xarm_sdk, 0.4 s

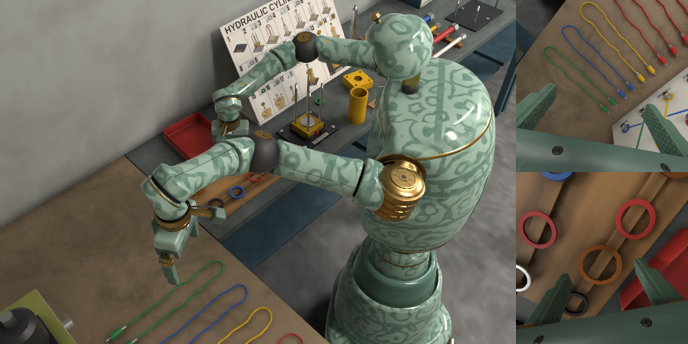R 570 -89 57, -1 1 -100, 98 22 -1, 80. L 478 496 348, 0 0 -100, 0 100 0, 110. Base. Camera 135 1055 1271, 20 -65 -73, -97 -26 -4
right.set_servo_cartesian([569.8, -89.3, 56.9, -179.4, -0.7, 102.7])
right.set_gripper_position(616)
left.set_servo_cartesian([478.2, 495.9, 347.9, 180.0, -0.2, 180.0])
left.set_gripper_position(850)
base.move(0.0, 0.0, 0.0)

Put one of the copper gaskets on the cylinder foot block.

right.set_servo_cartesian([571.2, -90.5, 55.3, -179.4, -0.7, 102.7])
left.set_servo_cartesian([478.0, 495.7, 348.1, 180.0, -0.2, 180.0])
base.move(0.0, -0.1, 0.0)
